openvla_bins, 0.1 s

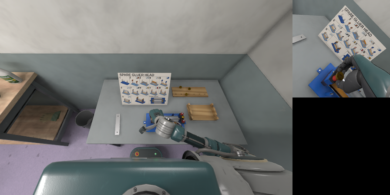R 45 148 650, 0 51 86, -23 -84 49, 19, tips 11 30 125, 24 65 126, 6 63 126, -10 41 61, -21 40 55. Base. Head 0 60. Camera 796, 0 -51 -86

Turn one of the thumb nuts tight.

128 128 128 128 128 128 10 128 128 128 128 129 128 128 128 128 128 128 129 128 128 128 128 128 128 128 128
